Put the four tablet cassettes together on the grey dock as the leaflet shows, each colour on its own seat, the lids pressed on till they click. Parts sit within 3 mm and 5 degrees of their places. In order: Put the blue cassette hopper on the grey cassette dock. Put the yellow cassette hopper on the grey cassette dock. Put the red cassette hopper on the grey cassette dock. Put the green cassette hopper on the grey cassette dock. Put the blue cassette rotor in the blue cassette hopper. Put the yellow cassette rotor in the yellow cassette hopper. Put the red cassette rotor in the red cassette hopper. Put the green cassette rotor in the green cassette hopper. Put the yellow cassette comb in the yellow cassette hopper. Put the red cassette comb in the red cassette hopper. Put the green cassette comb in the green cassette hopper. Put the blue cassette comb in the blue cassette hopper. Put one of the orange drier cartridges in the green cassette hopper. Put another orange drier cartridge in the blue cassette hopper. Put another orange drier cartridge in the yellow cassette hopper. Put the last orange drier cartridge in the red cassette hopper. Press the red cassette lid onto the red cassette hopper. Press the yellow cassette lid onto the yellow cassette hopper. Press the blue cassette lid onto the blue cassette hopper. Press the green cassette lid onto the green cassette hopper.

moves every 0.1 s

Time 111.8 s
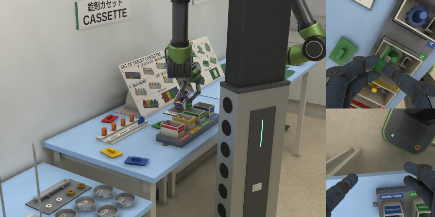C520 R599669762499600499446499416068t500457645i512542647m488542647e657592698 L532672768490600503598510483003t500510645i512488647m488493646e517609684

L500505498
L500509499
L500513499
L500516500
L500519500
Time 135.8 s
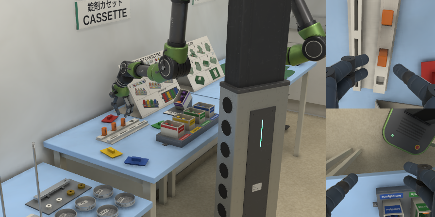C520 R599669762499600499446499416068t500457645i512542647m488542647e657592698 L451688757507600495416509554036t500527645i512474647m488474646e512609683

L498502500500500500500
hold
hold
hold
L501505499t500496500i500504500m500504500
L502511499t500495500i500505500
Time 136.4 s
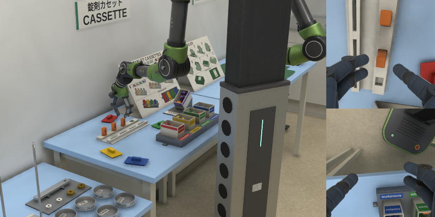C520 R599669762499600499446499416068t500457645i512542647m488542647e657592698 L450689757508600495416509554035t500527645i512475647m488475646e512609684

L502515499t500495500i500505500m500504500
L501514499500500501500t500495500i500505500m500504500
L500509499t500495500i500505500m500504500
Lt500495500i500505500m500504500
Lt500495500i500505500m500504500
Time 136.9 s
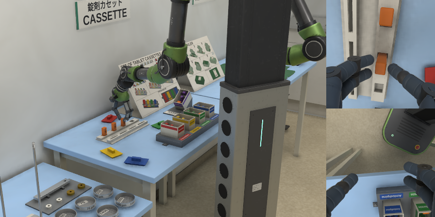C520 R599669762499600499446499416068t500457645i512542647m488542647e657592698 L451694757507600495416508554021t500519645i512482647m488480646e511609685

Lt500495500i500505500m500504500
L500497499t500495500i500505500m500504500
L501493500t500499500i500501500m500504500
L502486500t500498499i500502499m500501500
L505478501t500495498i500504498m500502499
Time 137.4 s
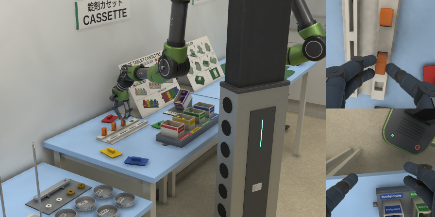C520 R599669762499600499446499416068t500457645i512542647m488542647e657592698 L451692757507600495416508554014t500516646i512486647m488484647e511609684

L518472503t500493497i500505498m500503498
L535469507
L553471510t500494498
L564474513m500504499
L570478514
